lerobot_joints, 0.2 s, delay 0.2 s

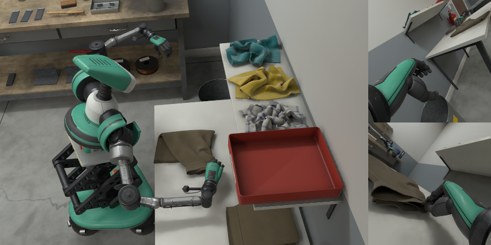R joints 146 118 -125 88 161 -70 -92, 451 -487 813, 51 53 -67, 47 48 74, 0, tips 14 37 125, 21 50 126, 4 50 126, -13 47 122, -28 49 109. L joints 109 67 -86 61 155 -79 -85, 622 356 854, 15 -47 -87, -26 83 -50, 57, tips 15 -11 124, 21 -83 125, 4 -83 125, -13 -84 122, -27 -85 109. Torso joints 84. Base. Camera -88 -1330 2241, 29 60 -74, 87 -49 -6
{"right_j1.pos": 145.6, "right_j2.pos": 117.9, "right_j3.pos": -124.5, "right_j4.pos": 88.3, "right_j5.pos": 160.6, "right_j6.pos": -70.2, "right_j7.pos": -92.1, "right_grip.pos": 0, "right_thumb_x.pos": 14.2, "right_thumb_y.pos": 37.3, "right_thumb_z.pos": 125.0, "right_index_x.pos": 21.1, "right_index_y.pos": 50.5, "right_index_z.pos": 125.7, "right_middle_x.pos": 4.3, "right_middle_y.pos": 49.7, "right_middle_z.pos": 125.6, "right_ring_x.pos": -12.6, "right_ring_y.pos": 47.1, "right_ring_z.pos": 122.1, "right_little_x.pos": -27.8, "right_little_y.pos": 49.0, "right_little_z.pos": 109.1, "left_j1.pos": 108.6, "left_j2.pos": 66.5, "left_j3.pos": -86.4, "left_j4.pos": 60.9, "left_j5.pos": 154.6, "left_j6.pos": -79.1, "left_j7.pos": -84.8, "left_grip.pos": 59, "left_thumb_x.pos": 15.0, "left_thumb_y.pos": -10.9, "left_thumb_z.pos": 124.4, "left_index_x.pos": 21.1, "left_index_y.pos": -82.8, "left_index_z.pos": 125.5, "left_middle_x.pos": 4.0, "left_middle_y.pos": -83.2, "left_middle_z.pos": 125.1, "left_ring_x.pos": -12.7, "left_ring_y.pos": -83.8, "left_ring_z.pos": 121.7, "left_little_x.pos": -27.1, "left_little_y.pos": -85.0, "left_little_z.pos": 109.0, "t1.pos": 84.0, "forward.pos": 0.0, "left.pos": 0.0, "turn_left.pos": 0.0}

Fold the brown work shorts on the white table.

{"right_j1.pos": 144.9, "right_j2.pos": 117.7, "right_j3.pos": -123.5, "right_j4.pos": 88.5, "right_j5.pos": 159.8, "right_j6.pos": -70.1, "right_j7.pos": -91.2, "right_grip.pos": 41, "right_thumb_x.pos": 14.6, "right_thumb_y.pos": 17.2, "right_thumb_z.pos": 124.5, "right_index_x.pos": 20.8, "right_index_y.pos": 73.9, "right_index_z.pos": 124.9, "right_middle_x.pos": 4.3, "right_middle_y.pos": 71.3, "right_middle_z.pos": 125.1, "right_ring_x.pos": -13.0, "right_ring_y.pos": 70.7, "right_ring_z.pos": 121.8, "right_little_x.pos": -28.1, "right_little_y.pos": 76.9, "right_little_z.pos": 109.3, "left_j1.pos": 108.6, "left_j2.pos": 66.6, "left_j3.pos": -86.4, "left_j4.pos": 60.9, "left_j5.pos": 154.6, "left_j6.pos": -79.1, "left_j7.pos": -84.8, "left_grip.pos": 60, "left_thumb_x.pos": 15.1, "left_thumb_y.pos": -11.1, "left_thumb_z.pos": 124.4, "left_index_x.pos": 21.2, "left_index_y.pos": -82.6, "left_index_z.pos": 125.5, "left_middle_x.pos": 4.0, "left_middle_y.pos": -83.8, "left_middle_z.pos": 125.1, "left_ring_x.pos": -12.7, "left_ring_y.pos": -84.3, "left_ring_z.pos": 121.7, "left_little_x.pos": -27.1, "left_little_y.pos": -85.0, "left_little_z.pos": 109.0, "t1.pos": 84.0, "forward.pos": 0.1, "left.pos": 0.1, "turn_left.pos": 0.0}
